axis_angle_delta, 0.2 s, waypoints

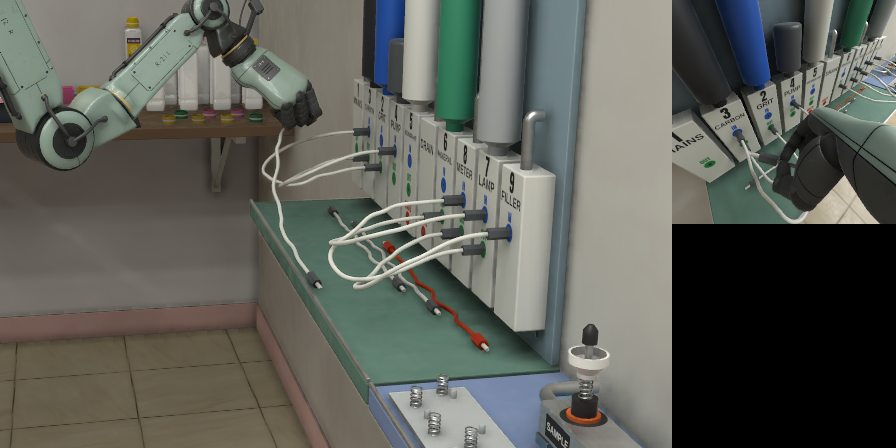R 660 195 195, 40 45 -80, 55 -82 -19, 0, tips 23 44 129, 25 63 131, 8 54 76, -13 52 67. Camera 163 -1747 552, 27 93 -26, 96 -28 2

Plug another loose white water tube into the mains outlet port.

position: 1.6 5.1 0.0; rotation: 0.06 0.22 -0.97 9.2; thumb: 0.1 0.9 -0.5; index: 0.1 -0.8 -0.5; middle: 0.0 0.0 0.0; ring: 0.0 0.0 0.0
